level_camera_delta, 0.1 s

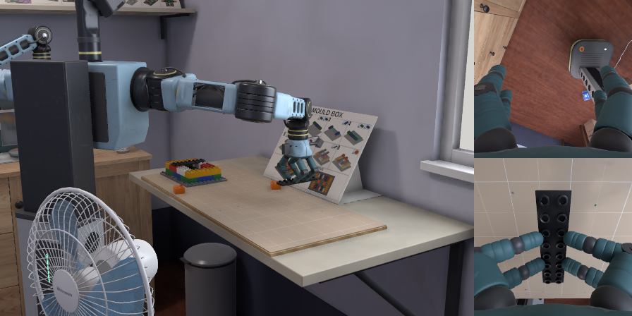R 177 425 1568, 1 100 0, 51 0 -86, 20, tips 19 -18 109, 19 19 109, -19 18 109, -19 -18 109. L -680 212 1930, 0 100 0, 90 0 -44, 112, tips 19 66 131, 19 -66 131, -19 -66 131, -19 66 131. Base. Camera 510, 0 22 98, 100 1 0

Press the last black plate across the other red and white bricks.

R440497560500499501485t500504497i500493496m500493496r500507496 L500500500500500500500 B500500500
